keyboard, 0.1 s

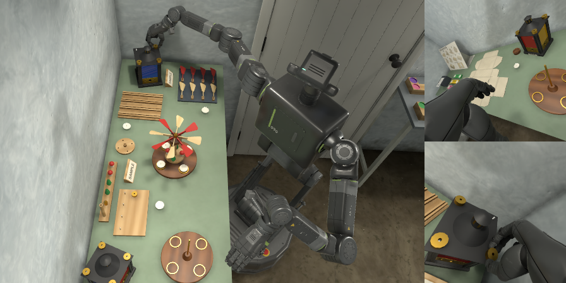R -159 1341 1534, 0 100 0, -100 0 2, 18, tips 15 31 124, 24 63 125, 6 63 125, -10 40 64, -21 39 58. L 222 1234 433, 0 100 0, 74 0 67, 96, tips 15 12 123, 21 -106 124, 4 -106 125, -13 -107 122, -28 -104 102. Base. Camera 1521, 8 81 57, 99 -10 0

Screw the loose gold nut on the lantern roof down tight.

R> x16 index 0 -1 0 ring 0 0 -1 little 1 0 -1
